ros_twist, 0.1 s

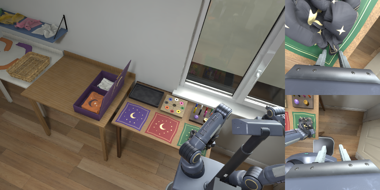R 359 -165 452, 14 0 -99, 17 -99 2, 39. L 366 59 -4, 0 0 -100, 38 -93 0, 37. Base. Camera -656 328 1564, 64 21 -74, 38 -92 7

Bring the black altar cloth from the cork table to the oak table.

right_twist: {linear: {x: 0.000, y: 0.000, z: 0.000}, angular: {x: 0.00, y: 0.00, z: 0.00}}
right_gripper: {position: 0.039}
left_twist: {linear: {x: 0.014, y: -0.007, z: 0.004}, angular: {x: 0.00, y: 0.00, z: 0.00}}
left_gripper: {position: 0.034}
cmd_vel: {linear: {x: 0.000, y: 0.000}, angular: {z: 0.00}}
